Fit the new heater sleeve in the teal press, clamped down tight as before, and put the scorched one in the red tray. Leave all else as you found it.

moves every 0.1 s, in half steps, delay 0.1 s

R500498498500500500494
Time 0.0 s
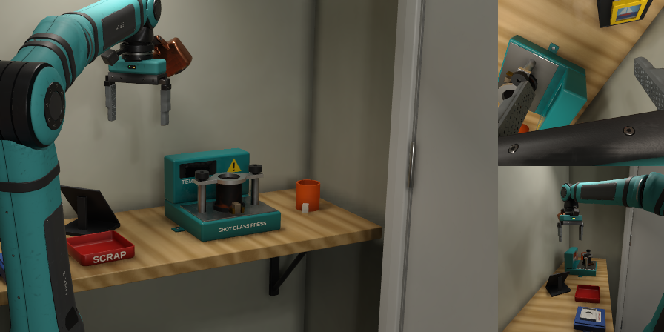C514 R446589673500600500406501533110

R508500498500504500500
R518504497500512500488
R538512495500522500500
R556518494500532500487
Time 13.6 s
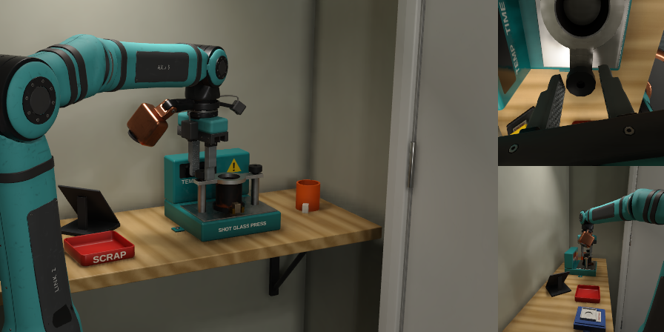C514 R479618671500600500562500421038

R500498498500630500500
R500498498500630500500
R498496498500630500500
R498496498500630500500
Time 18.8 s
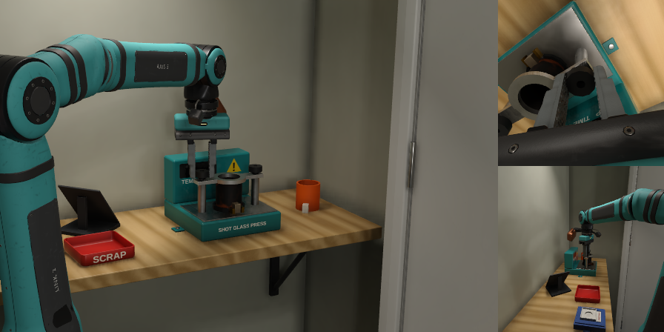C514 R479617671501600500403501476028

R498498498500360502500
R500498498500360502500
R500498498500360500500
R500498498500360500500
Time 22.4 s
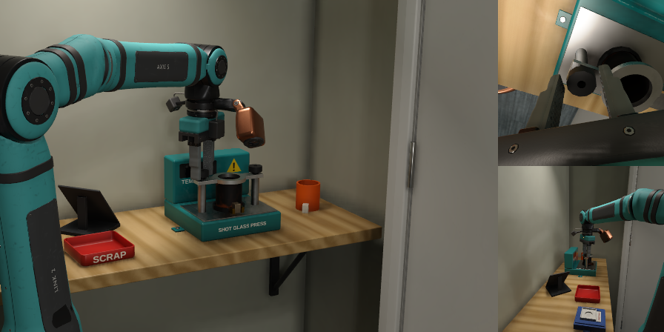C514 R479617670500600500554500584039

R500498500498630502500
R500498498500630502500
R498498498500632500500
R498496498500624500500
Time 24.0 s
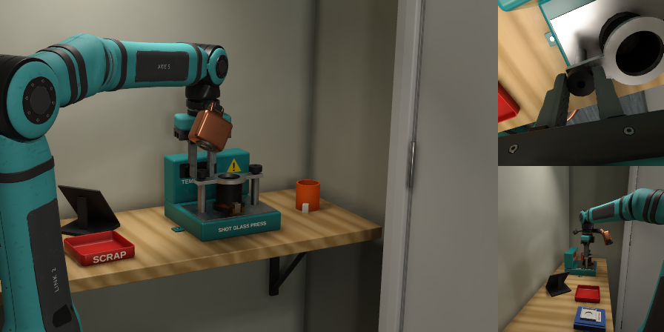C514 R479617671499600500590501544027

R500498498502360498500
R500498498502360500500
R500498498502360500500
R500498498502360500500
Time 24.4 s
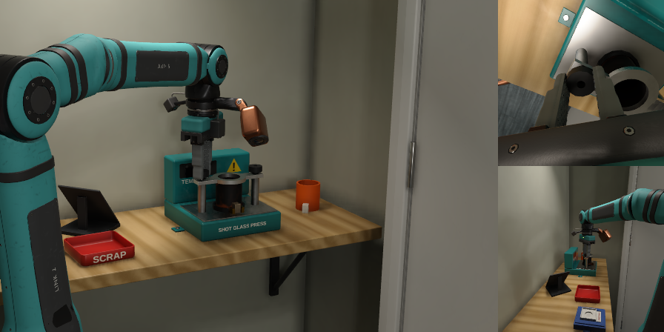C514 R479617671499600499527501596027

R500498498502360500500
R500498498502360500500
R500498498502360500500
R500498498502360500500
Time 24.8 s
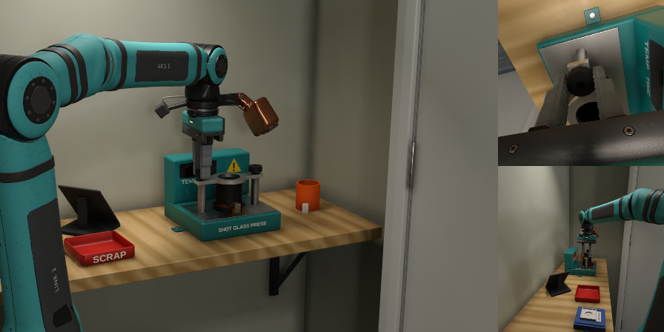C514 R479617671500600499447501585027

R500498498502360500500
R500498498502360500500
R500498498502360500500
R500498498502360500500
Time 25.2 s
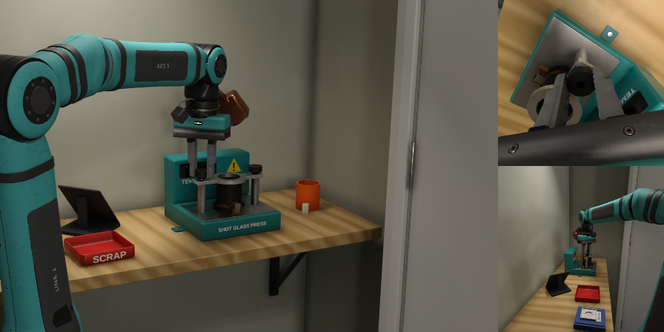C514 R479617671501600499401501517027

R500498498502360500500
R500498498502360502500
R500498498500360502500
R500498498500360502500
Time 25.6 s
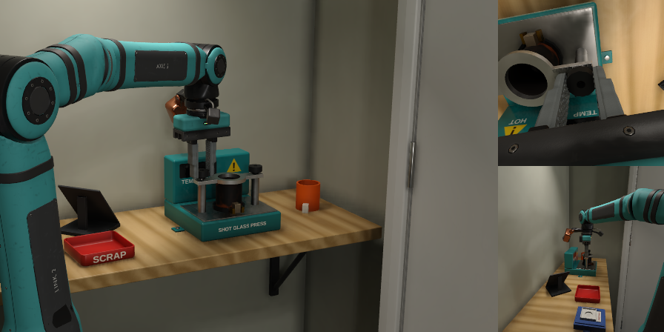C514 R479617671501600500421501438027

R498498498500360502500
R498498498500360500500
R498498498500360500500
R498498498500360500500
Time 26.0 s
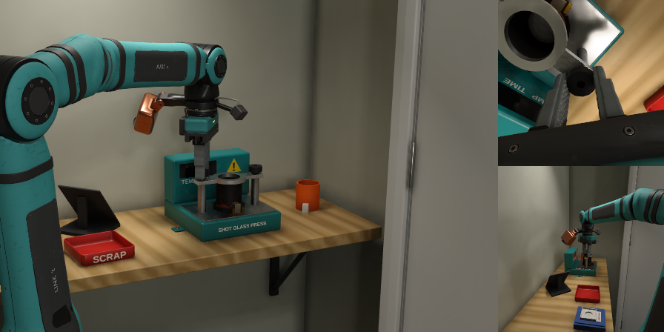C514 R479617671501600501493501400027

R498498498500360500500
R498498498498368500500
R498498498500406500500
R500498498500456500512
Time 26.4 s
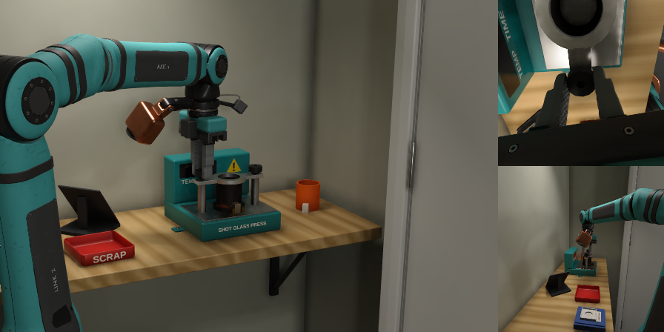C514 R479617671500600501567501426027

R500498498500526500500
R500498498498582500500
R498498498498616500500
R498498498500628500500
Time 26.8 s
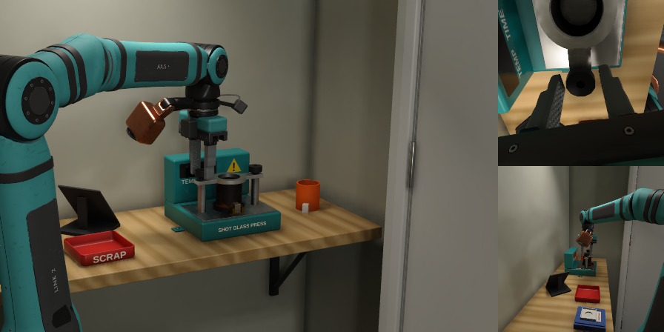C514 R479617671500600500554500416039

R498498498500630500500
R500498498500632500500
R500498498500632500500
R500498498500630500500
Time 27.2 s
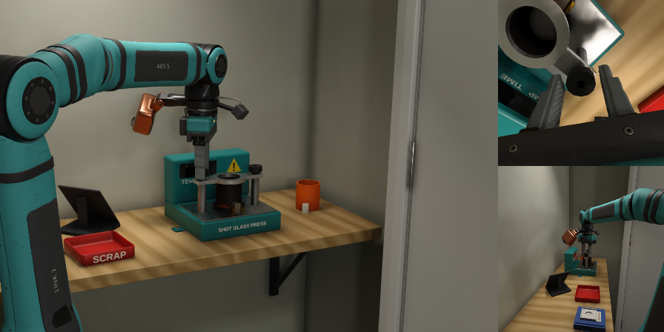C514 R479617671500600500480500402039

R498498498502630500500
R498498498502630500500
R498498498500630500500
R500498498500630500500
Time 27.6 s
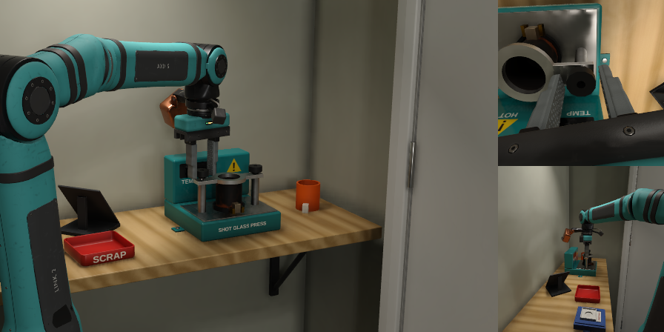C514 R479617671500600500417500445039

R500498498500630500500
R498498498500632500500
R498496498500632500500
R498498498500630500500
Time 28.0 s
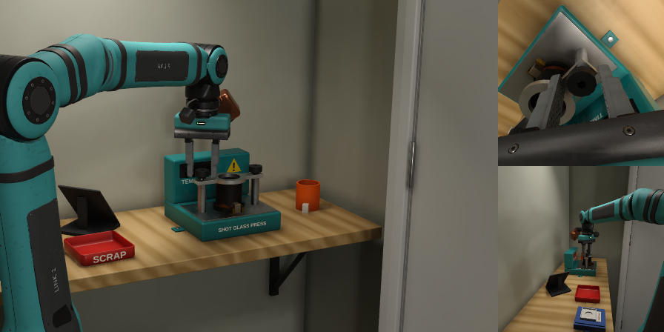C514 R479617671500600500402500519039

R500498498500630500500
R498498498500630500500
R498498500498630500500
R498498500498630500500
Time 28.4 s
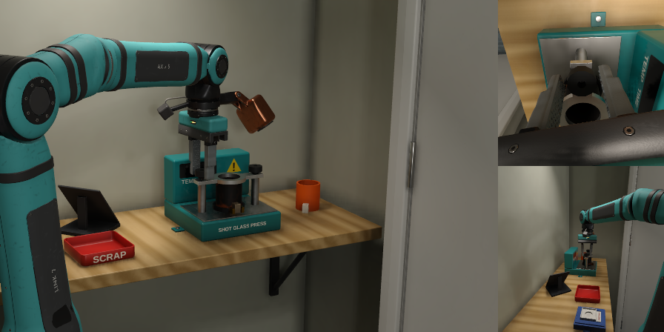C514 R479617670499600500444500583039

R500498500498630500500
R500498498498630500500
R500498498498632500500
R498498498498632500500
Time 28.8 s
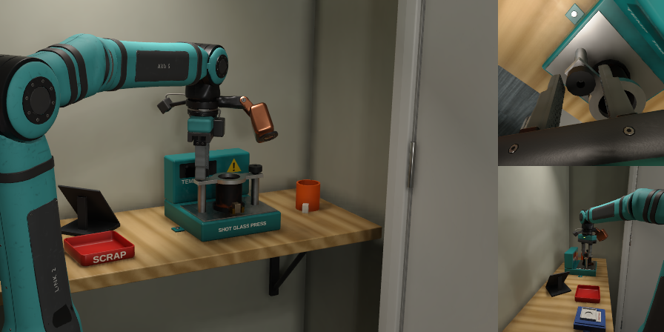C514 R479617671499600500518500598039

R498498498500630500500
R498498498500630500500
R500498498500630500500
R500498498498630500500
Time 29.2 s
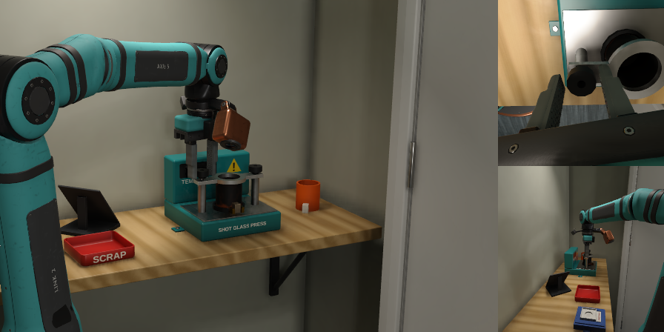C514 R479617671500600500582500557039

R500498498500630502500
R498498498500624502500
R498498498500588502500
hold
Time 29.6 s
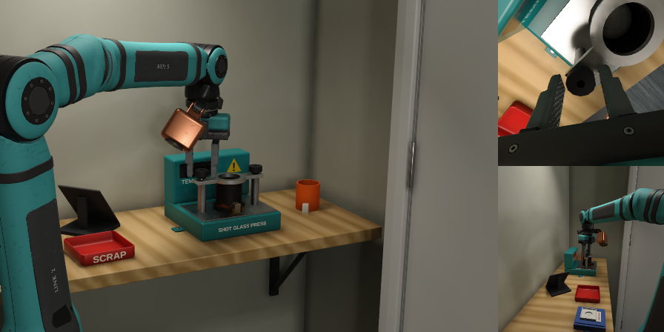C514 R479617670500600500599500485039

R500498500500514500500
hold
hold
hold
R498498498500456500478
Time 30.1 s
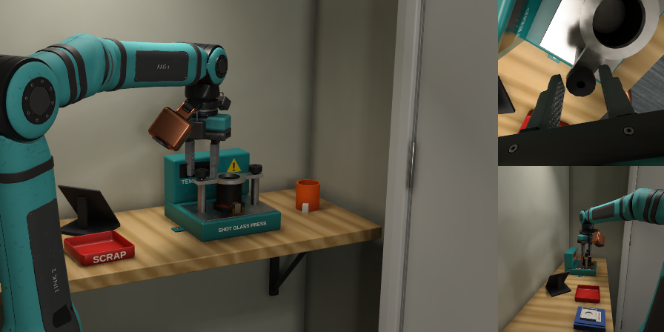C514 R479617671500600500596500473039

R498498498500412500500
R498496498500378500500
R500496498500368500500
R500496498500366500500
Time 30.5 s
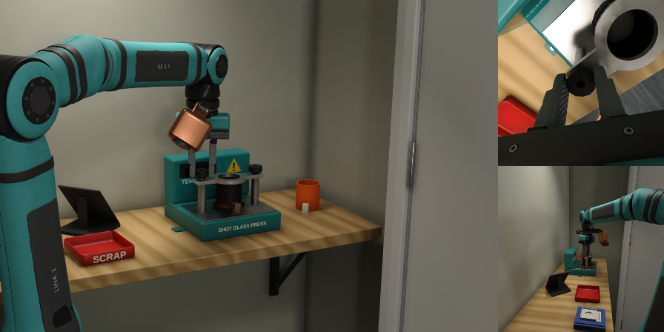C514 R479617671500600500599500513028

R500496498500366500500
R500496498502366500500
R500496498502368500500
R500496498502368500500
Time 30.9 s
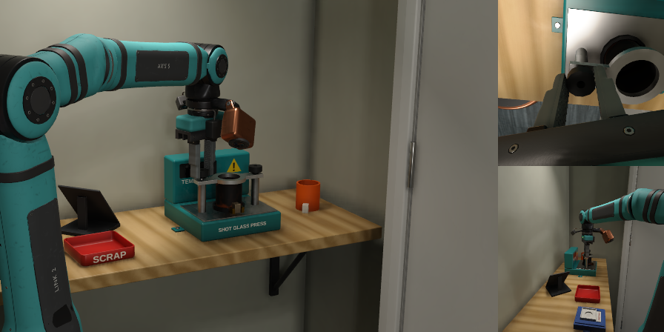C514 R479617671499600499560501580028

R500496498502368500500
R500496498502366500500
R500496498502366500500
R500496498502366500500
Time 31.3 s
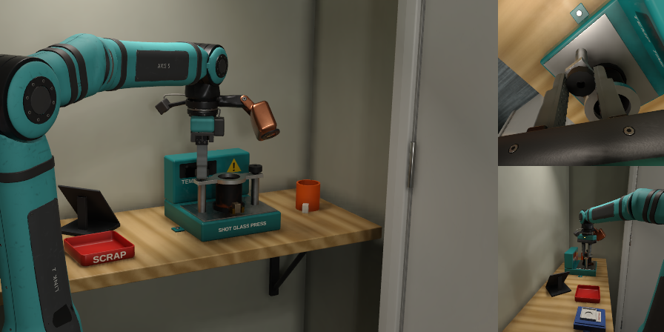C514 R479617671500600499485501599028

R500494498502368500500
R500494498502368500500
R500494498502368500500
R500494498502366500500
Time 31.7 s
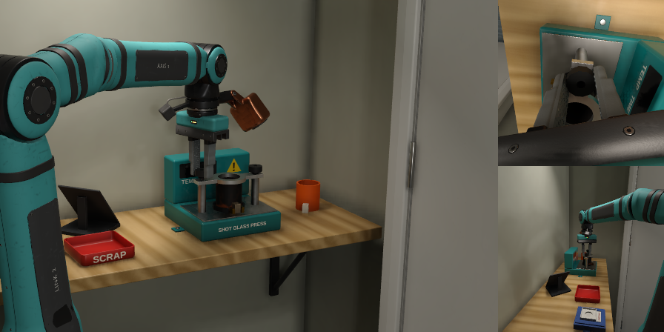C514 R479617671500600499419501559028

R500494498502366500500
R500494498502366502500
R500494498502368502500
R500494498502368502500
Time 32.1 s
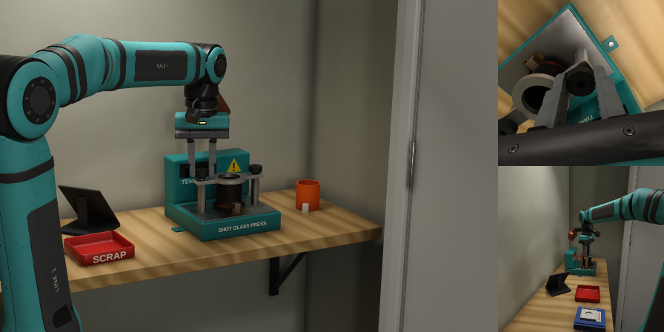C514 R479617671501600499401501483028

R500494498500368500500
R500494498500366500500
R498496498500374500500
R498498500500410500500
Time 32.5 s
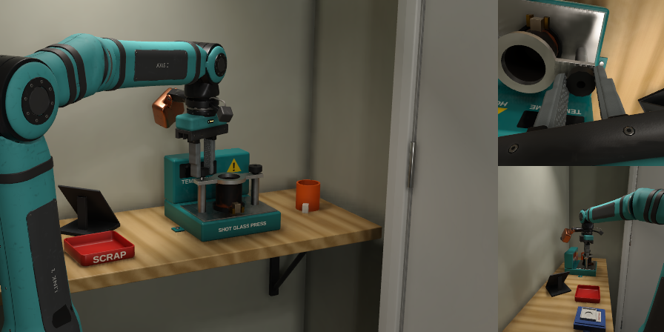C514 R479616671501600500443501418028

hold
hold
R500498498
hold
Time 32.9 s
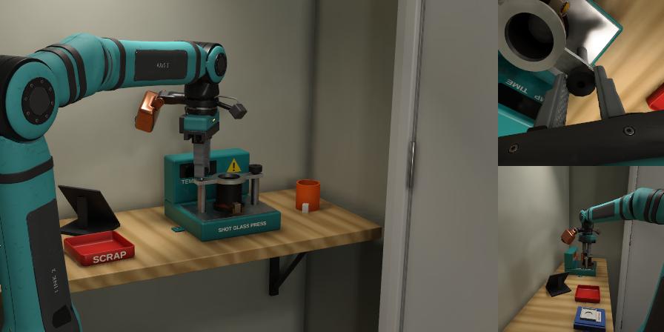C514 R479616671500600500479501402028

hold
R498492498
R498484498500502500500
R498476498500512500500
R500472498500526500500
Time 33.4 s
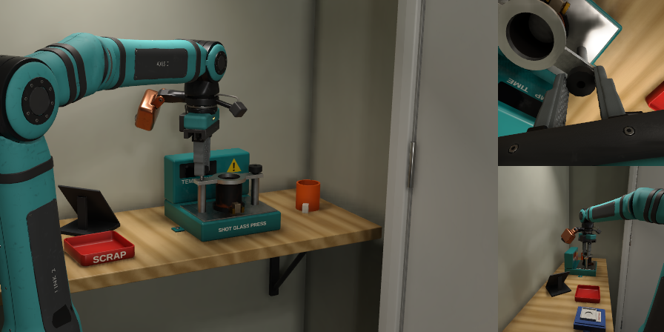C514 R479615671500600500478500402028

R500476498500550500500
R500484500500572500500
R498490498500586500500
R498494498500590500500
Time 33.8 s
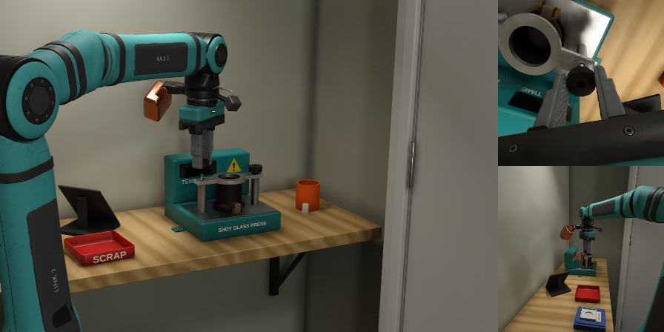C514 R479611671500600500449500414028

R498494498500592500500
R500496496500588500500
R502500492500568500500
R505504484502546500500
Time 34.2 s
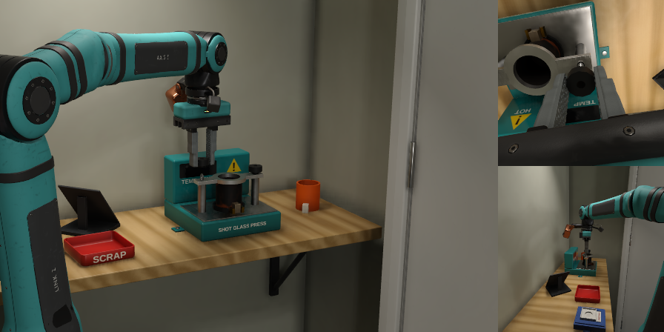C514 R479611671500600500412500452028

R505506482502536500500
R504506486500536500500
R500500502500542500500
R495494520500544500500
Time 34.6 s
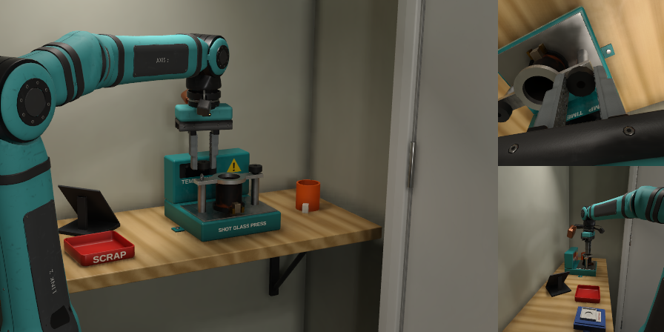C514 R480612668500600500403500475028

R488486544500546500500
R482480559500546500500
R478478569500546500500
R473476571500546500500
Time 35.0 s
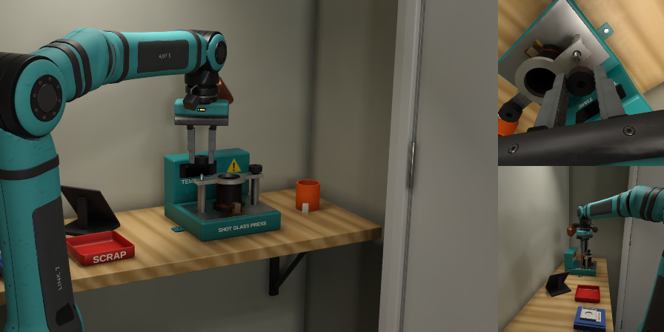C514 R478610676500600500400500502028

R472480567500544500500
R470482563500544500500
R468488561500546500500
R468494557502544500500
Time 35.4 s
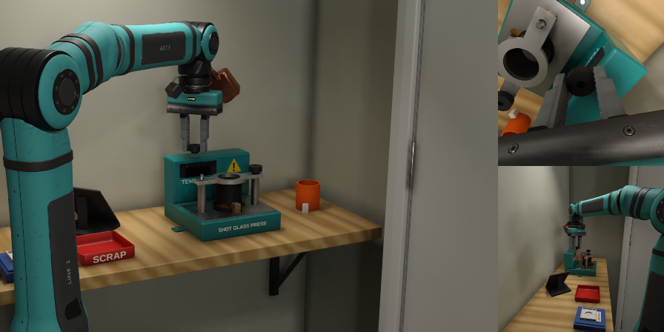C514 R474607688500600499404501529028

R477508541502540500500
R485518523502532500500
R494522508500522500500
R498520502500512500500
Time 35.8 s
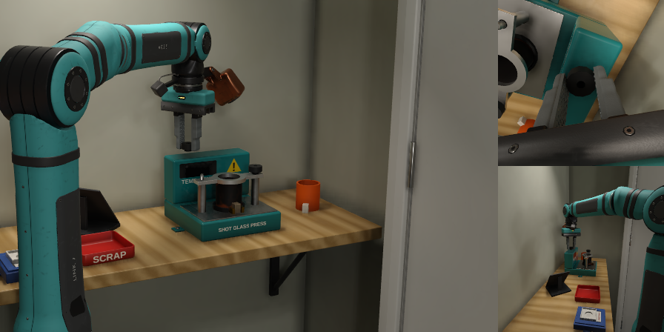C514 R470609695500600500413500550028

R500514498
hold
hold
hold
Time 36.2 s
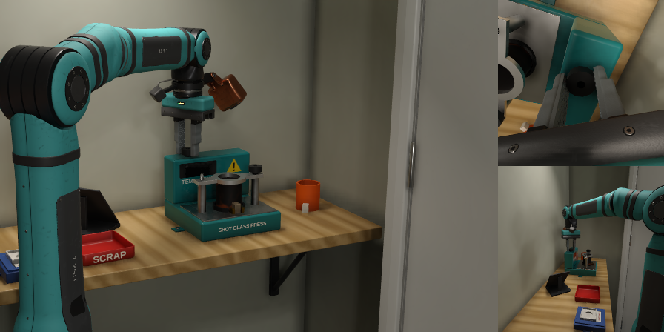C514 R470611695500600500415500553028

R498498498500500500519
hold
hold
hold
hold
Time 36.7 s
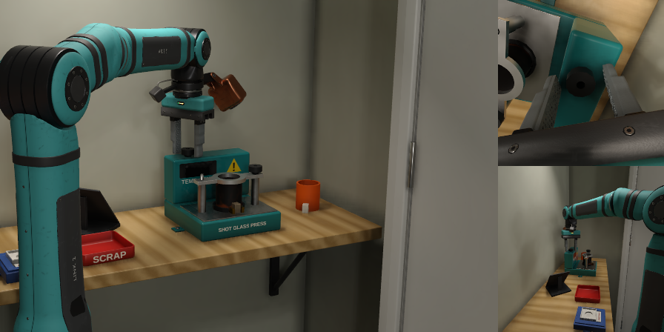C514 R470611695500600500415500553047

hold
R500488500500508502500
R502478500500516502500
R506466502500528500500
R508464502500538500500
R516470509500544500500
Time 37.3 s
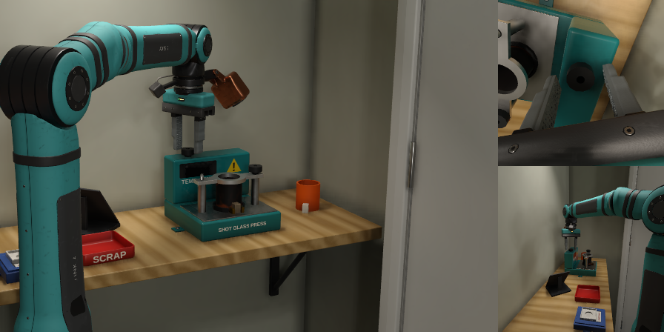C514 R470609695500600500420500559047

R522480513500548500500
R530492513500548500500
R534500509500548500500
R540504503500548500500
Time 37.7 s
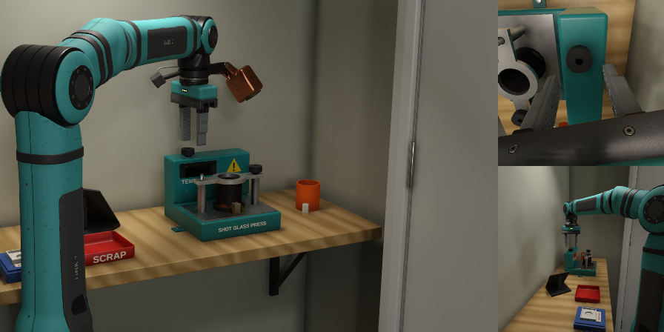C514 R474605697500600500439500579047

R546506498500548500500
R554506488500548500500
R563508480500548498500
R565508476500548498500
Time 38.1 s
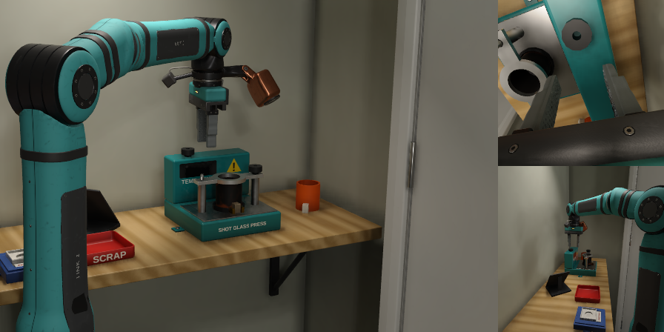C514 R481606697499600500464500593047

R565508474498548500500
R561506474500548500500
R557506474500548500500
R551504474500548498500
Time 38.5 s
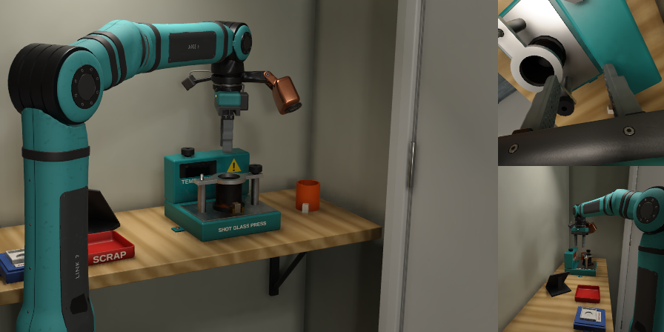C514 R493608693499600500492500600047

R547504476498548498500
R545504478498548500500
R541506477500548500500
R537514479500548500500
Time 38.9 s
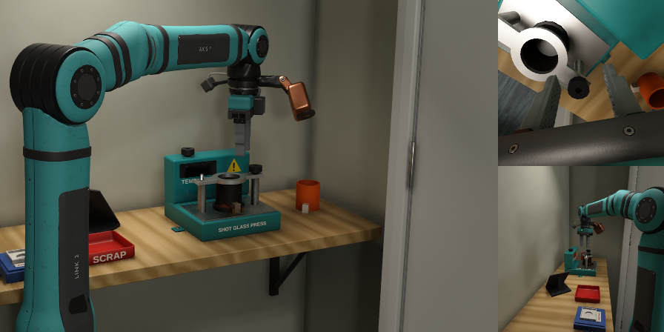C514 R501609689500600500521500598047

R529522481500548500497
R518532487498546500500
R510538490498544500500
R504534494500534500500
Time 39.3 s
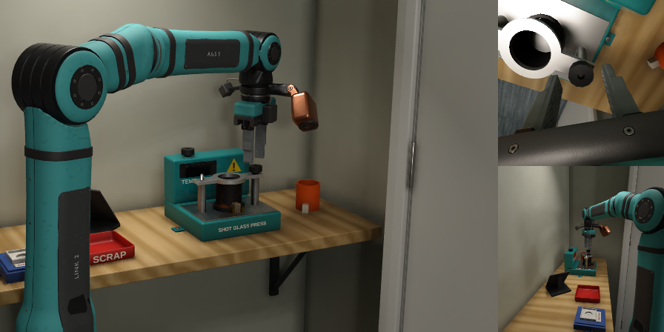C514 R507613686499600500548500588044

R500526498500526500500
R498512498
hold
R498500498
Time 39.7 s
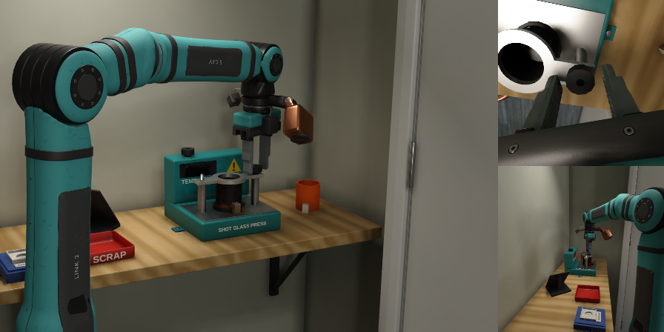C514 R508618686499600500563500578044

R498498498500500498472
hold
hold
R498498500
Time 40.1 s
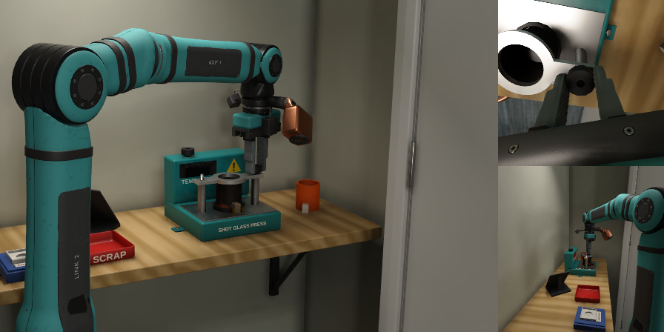C514 R507618686500600500563500577027

hold
hold
R498498500500454500500
R498498500500408500500
R498498500500372500500
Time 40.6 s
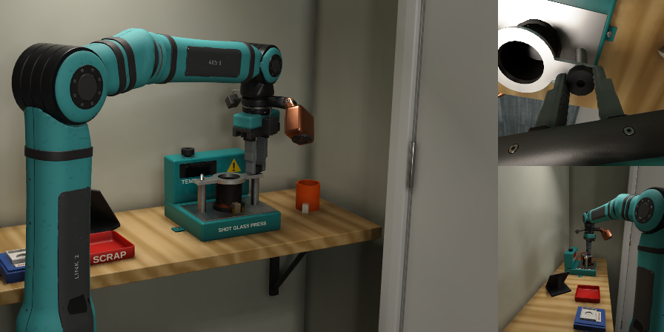C514 R507618686500600500553500585027

R498498500502362500500
R498498500502360500500
R498498498502360500500
R498498498502362500500
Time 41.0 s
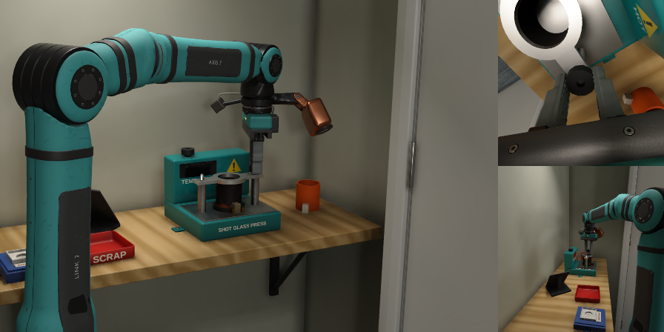C514 R508618686500600500475500597027

R498498498502362500500
R498498498502362500500
R498498498502360500500
R498498498502360500500
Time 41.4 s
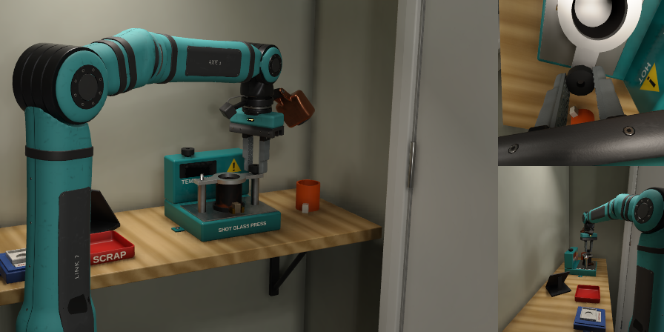C514 R507618686500600499412500547027

R498498498502362500500
R498498498502362500500
R500498498502362500500
R500498498502360500500
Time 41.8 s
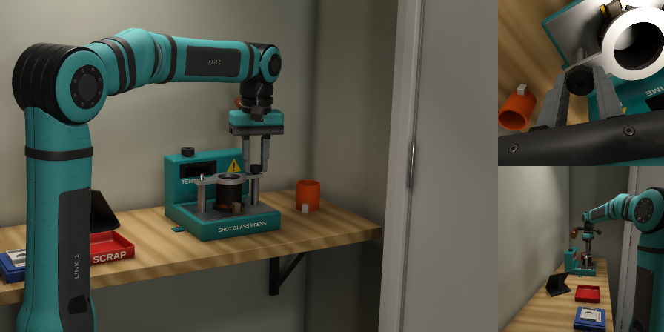C514 R507618686500600499406500467027

R500498498502360500500
R500498498502360502500
R500498498502362502500
R500498498502362500500
